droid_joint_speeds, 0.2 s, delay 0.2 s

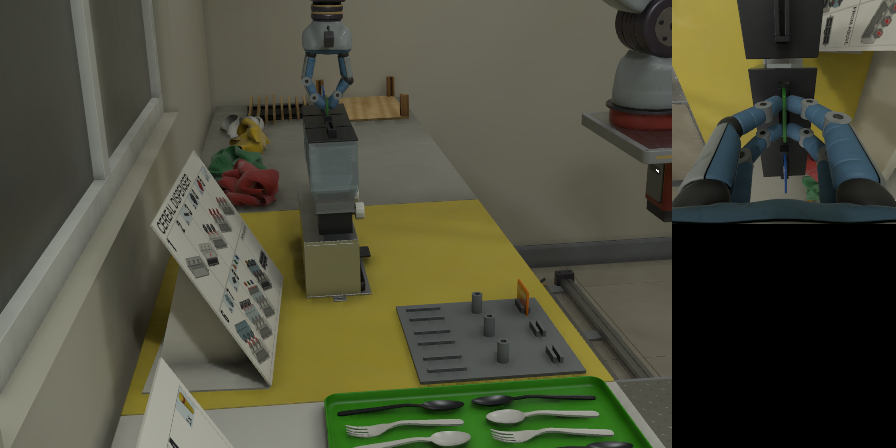R joints -6 42 77 1 59 5, 889 74 331, 4 2 -100, 100 1 4, 0, tips 19 -7 146, 18 9 147, -18 8 147, -18 -8 147. Torso joints 517. Base. Camera 976 1718 649, -5 -94 -33, -100 7 -4

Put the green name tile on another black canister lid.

[0.00, 0.00, 0.00, 0.00, 0.00, 0.00, 0.94, 0.000, -0.026, 0.004, 0.000, 0.026, 0.002, 0.000, 0.026, 0.003, 0.000, -0.030, 0.002, 0.000, 0.000, 0.000, 0.00]
